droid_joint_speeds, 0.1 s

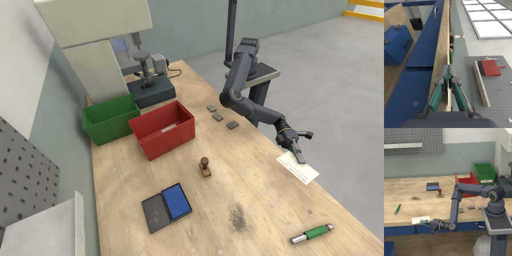R joints -37 99 46 117 -25 -99 33, 208 488 1, 41 91 -3, 1 2 100, 0. Camera 710 666 596, -26 -65 -71, -90 44 -7

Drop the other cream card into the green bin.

[0.05, -0.12, 0.08, 0.14, 0.08, 0.00, -0.06, 1.00]
